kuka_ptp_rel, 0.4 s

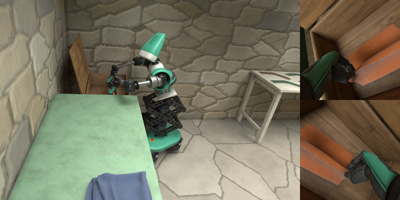R joints 65 69 -57 115 64 -76 40, 494 -268 678, -38 -1 -93, 92 5 -38, 1, tips 17 33 125, 21 48 125, 6 49 125, -12 47 121, -28 49 109. L joints 105 22 -101 103 67 -77 89, 485 -27 682, -36 -2 -93, -93 -5 36, 0, tips 16 -35 125, 22 -50 125, 3 -46 125, -12 -47 122, -28 -49 110. Torso joints 101. Base. Camera 613 1967 1750, -21 -86 -47, -98 18 11

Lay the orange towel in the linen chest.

R: PTP_REL {A1 0.99, A2 -7.08, A3 -1.33, A4 -10.00, A5 -1.74, A6 0.26, A7 -4.00}
R: GRIP(0.0)
L: PTP_REL {A1 -2.37, A2 -2.60, A3 -0.91, A4 -9.67, A5 1.04, A6 3.85, A7 -6.33}
L: GRIP(0.3)
